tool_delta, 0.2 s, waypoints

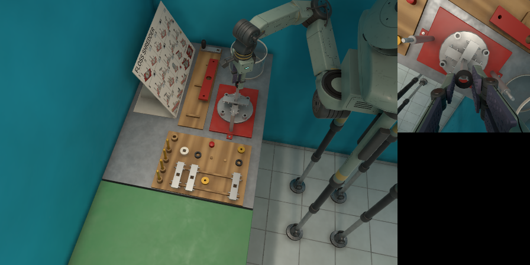R 156 1020 883, 0 100 0, -31 0 95, 25. Base. Camera 2009, 0 84 54, 100 0 0

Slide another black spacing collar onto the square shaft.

R501500504500500500490 B500500500
